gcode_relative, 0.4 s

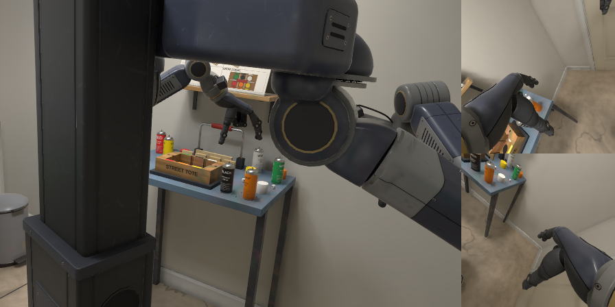R 426 -220 226, 0 0 -100, 93 38 0, 96, tips 15 -12 123, 23 106 124, 6 106 125, -10 40 66, -21 39 60. L 442 191 255, 11 -8 -99, -89 43 -13, 96, tips 15 12 123, 23 -106 124, 6 -106 125, -10 -40 67, -21 -39 60. Base. Camera -337 -417 460, 75 61 -25, 65 -75 11

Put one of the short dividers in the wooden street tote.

T1 G91 G1 X-0.1 Y0.3 Z0.1
T2 G91 G1 X-13.0 Y23.5 Z-24.4 A3.7 B5.0 C3.2 S96.0
